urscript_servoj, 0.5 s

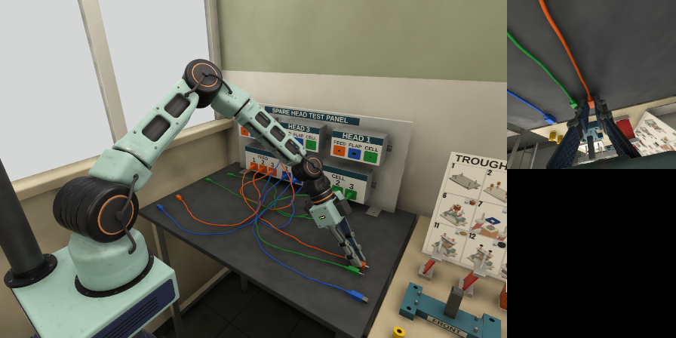R joints -11 56 -45 101 7 21 68, 498 -347 24, 1 -57 -82, 100 2 0, 13. Torso joints 373. Base. Camera -134 -508 570, 71 57 -41, 62 -79 -3
servoj([-0.1883, 0.9791, -0.7812, 1.7703, 0.1144, 0.3673, 1.1885])
rq_move(231)
set_torso([0.373])
set_base([0.000, 0.000, 0.0000])

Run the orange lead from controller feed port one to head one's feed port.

servoj([-0.1857, 0.8572, -0.7739, 1.8354, 0.0525, 0.3256, 1.0759])
rq_move(255)
